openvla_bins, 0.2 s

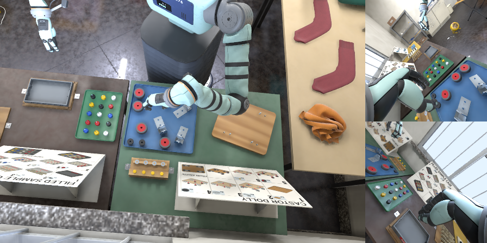R -486 -279 961, -5 48 87, 7 87 -48, 0, tips 12 34 104, 18 42 105, 4 41 105. L -90 -53 907, -6 32 95, 100 6 5, 35, tips 13 -18 104, 18 -65 105, 4 -67 105. Base. Camera 1065, 6 -32 -94

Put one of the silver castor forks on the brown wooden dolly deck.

128 128 128 128 128 128 0 128 128 128 128 128 128 128 128 128 130 138 146 125 142 170 134 127 145 131 128 118 129 128 124 129 128 128 128
